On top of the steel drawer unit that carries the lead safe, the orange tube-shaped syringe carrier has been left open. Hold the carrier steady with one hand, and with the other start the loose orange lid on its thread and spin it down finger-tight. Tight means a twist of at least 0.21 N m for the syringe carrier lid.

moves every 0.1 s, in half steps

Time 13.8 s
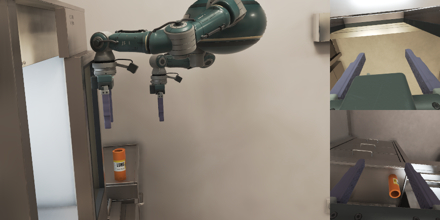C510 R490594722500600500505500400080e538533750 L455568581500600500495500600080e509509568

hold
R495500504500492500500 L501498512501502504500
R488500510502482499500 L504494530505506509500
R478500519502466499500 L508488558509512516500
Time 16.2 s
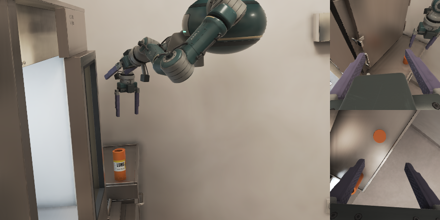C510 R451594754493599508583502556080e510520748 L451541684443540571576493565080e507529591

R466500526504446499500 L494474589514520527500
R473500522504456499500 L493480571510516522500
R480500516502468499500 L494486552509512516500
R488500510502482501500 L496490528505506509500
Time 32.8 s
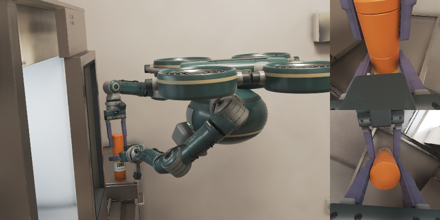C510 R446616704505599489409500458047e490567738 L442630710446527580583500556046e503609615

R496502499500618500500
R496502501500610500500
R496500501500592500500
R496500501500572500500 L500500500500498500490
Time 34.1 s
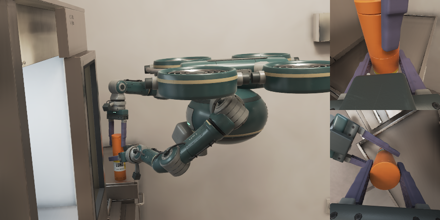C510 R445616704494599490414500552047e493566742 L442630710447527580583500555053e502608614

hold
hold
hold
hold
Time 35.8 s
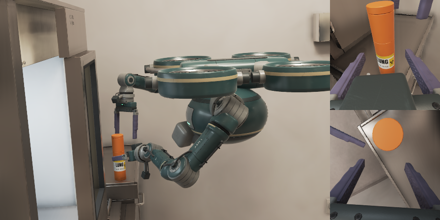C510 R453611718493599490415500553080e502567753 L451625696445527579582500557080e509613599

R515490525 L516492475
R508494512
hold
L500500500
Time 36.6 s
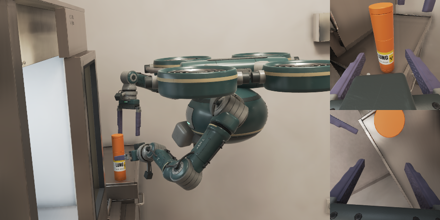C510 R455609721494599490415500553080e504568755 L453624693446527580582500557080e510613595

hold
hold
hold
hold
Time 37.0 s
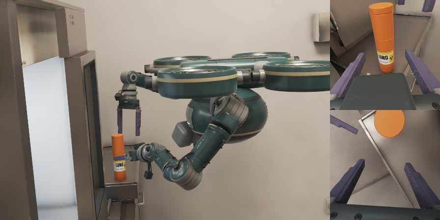C510 R455609721494599490415500553080e504568755 L453624693446527580582500557080e510613595

done
